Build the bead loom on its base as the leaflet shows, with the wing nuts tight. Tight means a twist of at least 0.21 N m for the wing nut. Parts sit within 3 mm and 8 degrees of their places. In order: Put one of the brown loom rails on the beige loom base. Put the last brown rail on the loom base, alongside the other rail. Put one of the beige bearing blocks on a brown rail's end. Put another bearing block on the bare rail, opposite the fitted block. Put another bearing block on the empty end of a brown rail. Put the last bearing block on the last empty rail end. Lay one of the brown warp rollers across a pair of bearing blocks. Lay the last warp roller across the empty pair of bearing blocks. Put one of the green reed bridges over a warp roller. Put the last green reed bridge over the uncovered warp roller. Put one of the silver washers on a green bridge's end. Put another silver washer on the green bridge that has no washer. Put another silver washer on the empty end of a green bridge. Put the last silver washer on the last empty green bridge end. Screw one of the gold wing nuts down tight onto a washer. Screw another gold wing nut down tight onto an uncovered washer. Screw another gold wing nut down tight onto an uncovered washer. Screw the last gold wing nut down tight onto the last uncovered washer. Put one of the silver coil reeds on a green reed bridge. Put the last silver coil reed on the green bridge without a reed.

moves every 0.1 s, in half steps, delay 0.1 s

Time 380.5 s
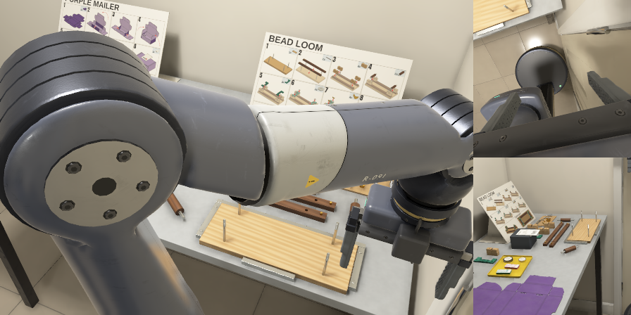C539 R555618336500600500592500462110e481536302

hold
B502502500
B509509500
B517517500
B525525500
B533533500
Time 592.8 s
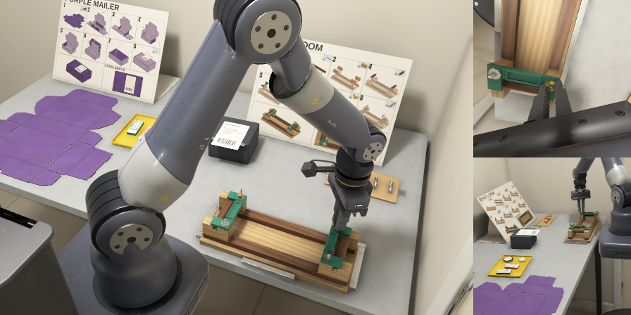C539 R562676410500600500488500599011e510553390

R498498500498550498500
R498500500498594500500
R498500500500616500500
R498500500500620500500
R498500502500618500500
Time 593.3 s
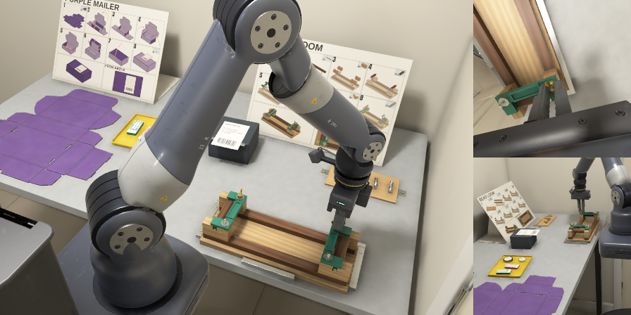C539 R562676409500600500555500584011e509553390

R498500502500620500500
R500500502500620500500
R500500502500618500500
R500500502500620498500
R500500502498620498500
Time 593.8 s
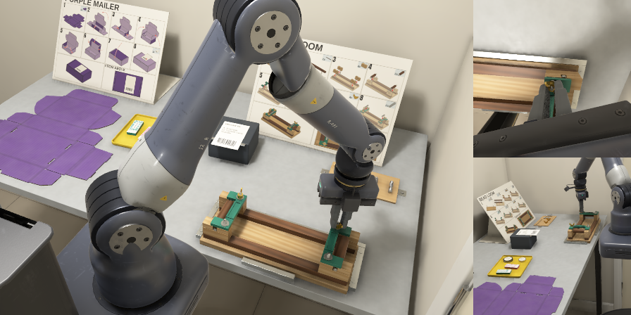C539 R561676409500600500599500487011e510553390

R500500502500620500500
R502500502500614500500
R502500500500588498500
R502500500500558498500
R500500500500478500500
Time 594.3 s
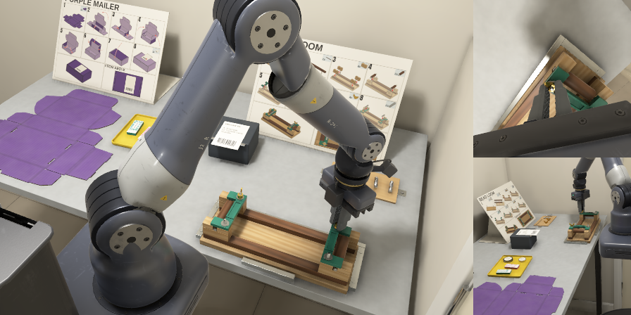C539 R561676410499600500548500412012e510553390

hold
hold
hold
hold
R500500500500514500500
R500500500500528500500
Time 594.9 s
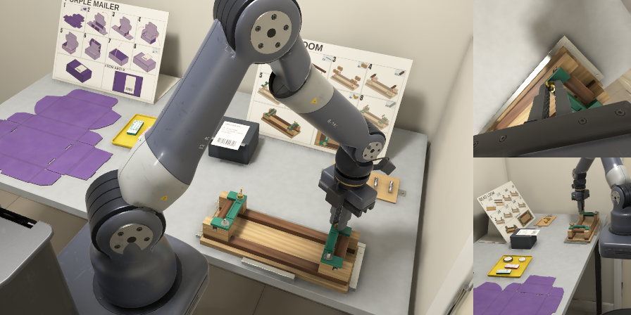C539 R561676410499600500559500419011e510553390

R500500498500532498500
R500500498502530498500
R498500498500518500500
R498500500500508500500
hold
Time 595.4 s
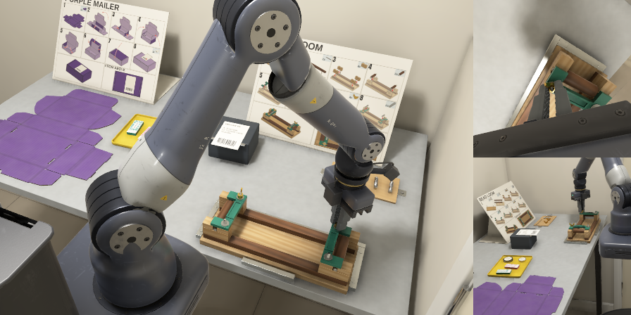C539 R561676410500600500540500409012e509553390

hold
R498500500500504500519
hold
hold
R500498498
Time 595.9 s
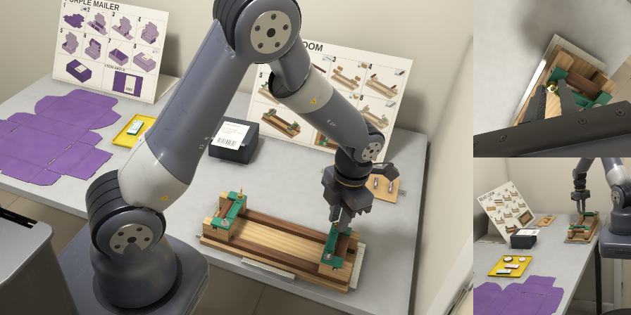C539 R561676410500600500539500408027e509553390

hold
hold
R500486500
R500464500
R510456517500482500511
R526464548500452500500
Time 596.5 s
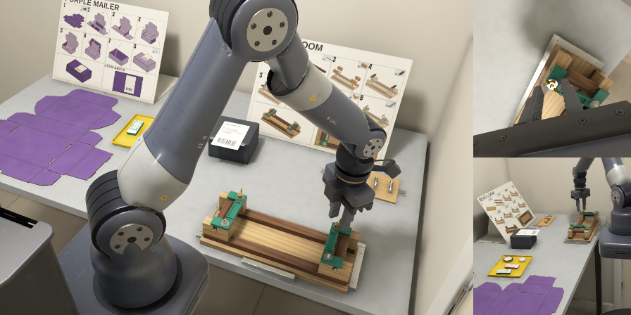C539 R561672410500600500538500408031e507552389

R539480571500430500500
R543492578500418502500
R543498576500414502500
R541500573502412500500
R539500571502410500500
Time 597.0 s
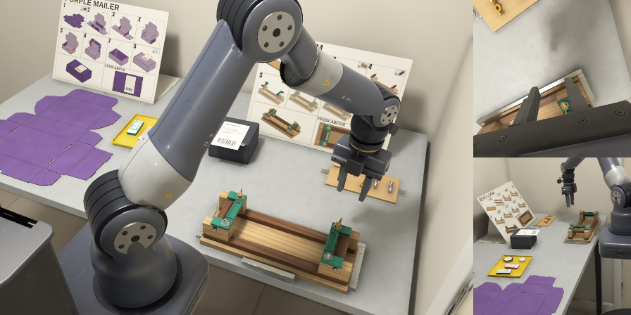C539 R571667427499600499586501449042e512557397

R536500567502412500500
R536502567502412500500
R538508567502412500500
R538518567502412500500
R536530567502412498500
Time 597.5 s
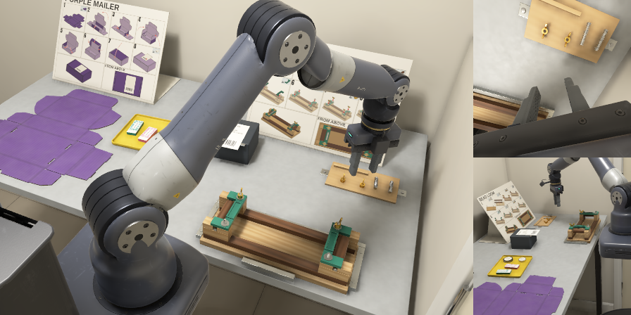C539 R582668447499600500595501531042e519569408

R531544557500418498500
R522556540500432500500
R514556525502450500500
R507544509502468498500
R500526502502484498500
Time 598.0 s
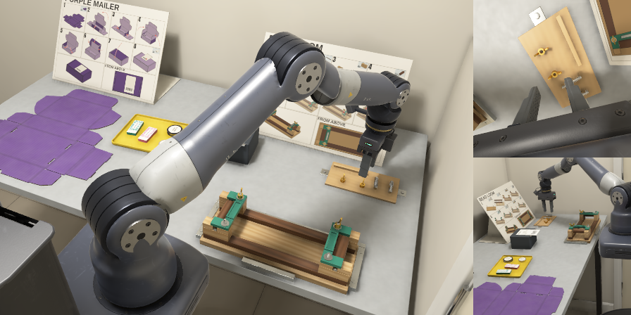C539 R589681460499600499554501584042e527586417

R498510498500494500500
hold
hold
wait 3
R498496498
hold
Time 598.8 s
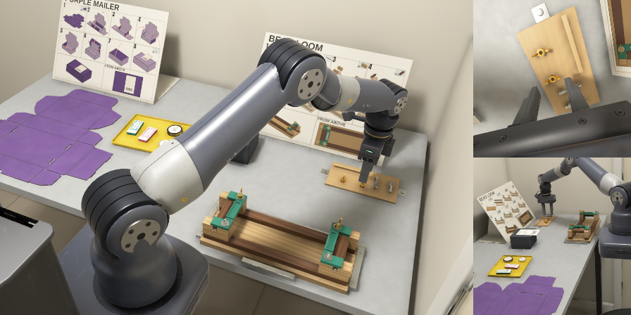C539 R590684460500600499547501588042e527588418

R498498498
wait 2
R500512498502492500500
R500528498502484500500
R500534498500486500500
R500530498500492500500
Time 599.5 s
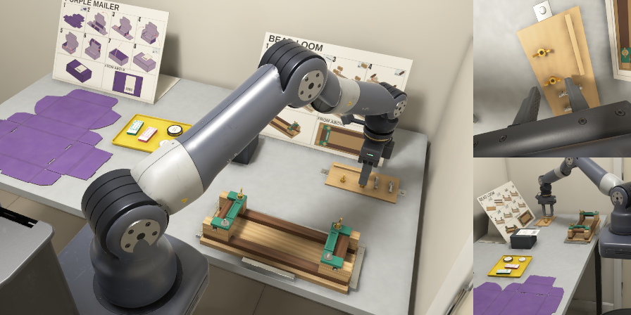C539 R590687460500600500542500591042e528589418

R500520500
R498514498
R498506498
R498500498500500500460
hold
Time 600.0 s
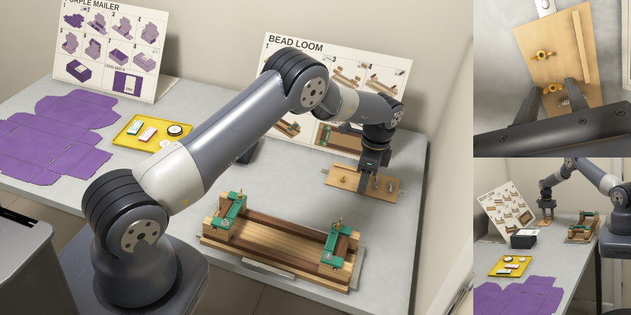C539 R590693460500600500538500592042e529592419

hold
hold
R500494498
R500474498500498498500
R498448496
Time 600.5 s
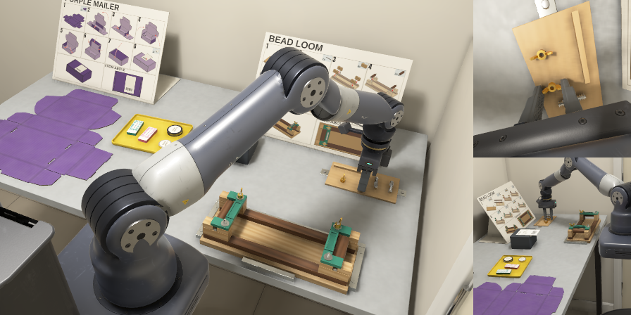C539 R590693460500600500538500592030e529592419

R488422483500496500500
R481406466500492502500
R466408439500488500500
R452422414500488500500
R443444399500486502500
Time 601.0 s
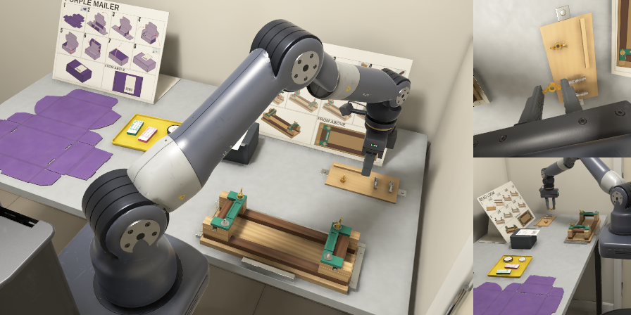C539 R586673453501600500533500595030e522575412

R438462389498484502500
R435480385498484502500
R433490384500486500500
R433496382500486500500
R435498383498486500500
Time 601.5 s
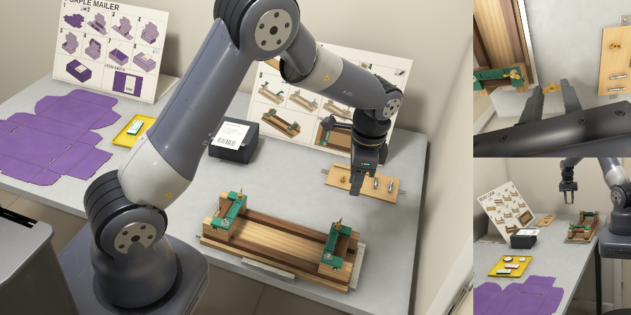C539 R569664423500600500519499598030e508554394

R438500387498486502500
R442500397500488502500
R452506412500492500500
R462514431498494500500
R478524458
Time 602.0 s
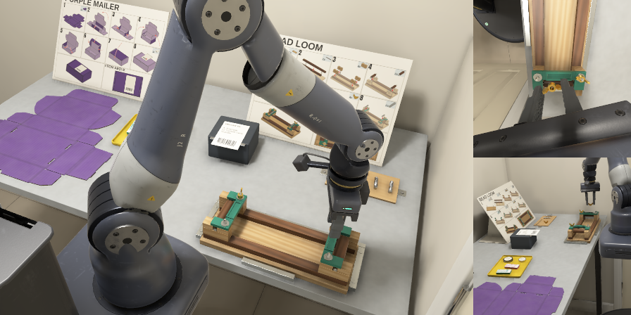C539 R553664394500600501508499600030e496544380

R490528481498498500500
R495520494500498500500
hold
R500500500
hold
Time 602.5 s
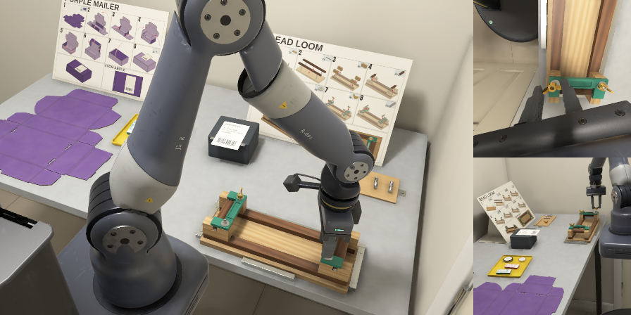C539 R550669388500600500506500600030e498545378

hold
hold
R500500500
R500500502
hold
R500500500
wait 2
R502502500
R504504500
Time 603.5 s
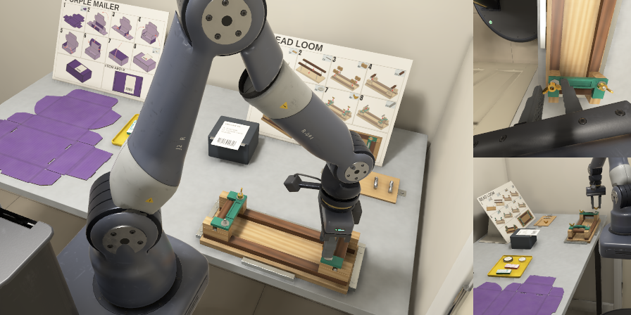C539 R550669389500600500506500600030e498545379

R506506501
R508508501
R508508499
R506508499
R504508500
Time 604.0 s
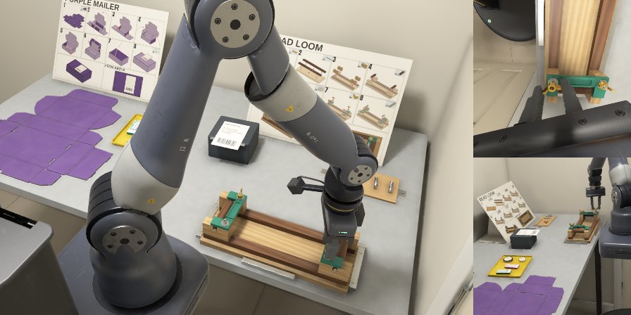C539 R552671389500600500506500600030e501546379

R502508500
R500510500
R500512500
R500512500
R500510500
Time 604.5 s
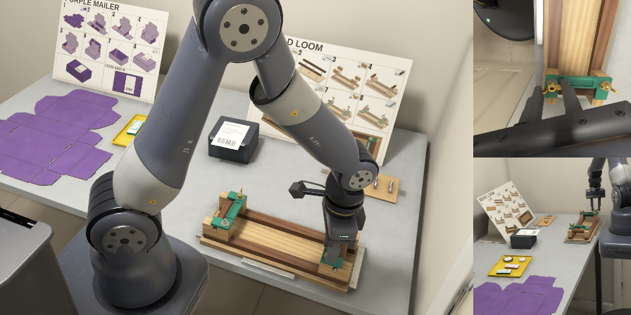C539 R553674389500600500506500600030e503548379

R500510500
R500500500
hold
hold
hold
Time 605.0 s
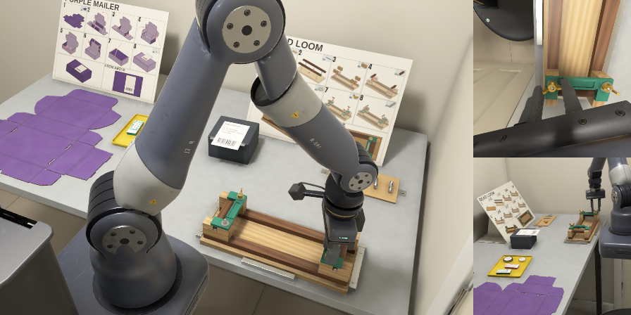C539 R553675389500600500506500600030e504548379

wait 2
R500500500500550500500
R500500500500600500500
R500500500500616500500
R500500500498616500500
R500500500498618500500
